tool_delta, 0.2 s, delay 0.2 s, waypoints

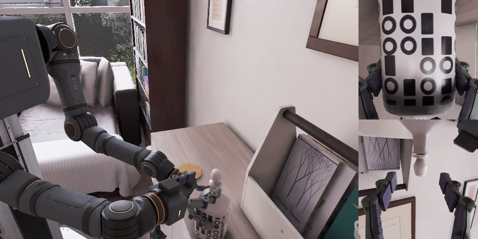R 59 418 448, 70 22 68, -69 0 72, 70. L 108 566 488, 79 46 -41, 46 0 89, 87. Camera 643, 0 47 88, 100 -1 0

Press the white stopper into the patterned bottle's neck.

R501502501499499500499 L502500500500500500487
